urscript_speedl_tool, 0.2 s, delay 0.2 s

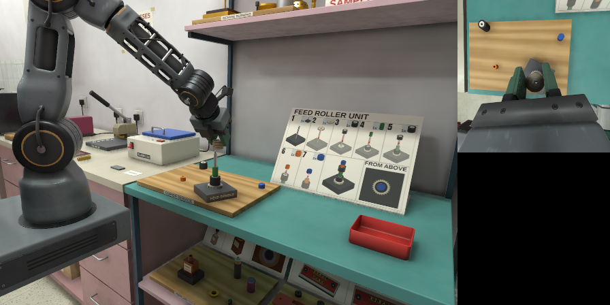R -24 155 829, 29 75 59, 90 0 -44, 31. Base. Camera 1208, 0 23 97, 100 -2 0

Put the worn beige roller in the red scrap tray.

speedl(in_tool([0.000, 0.225, -0.015, -0.31, 0.00, 0.36]), a=5)
rq_move(254)
set_base([0.000, 0.000, 0.00])
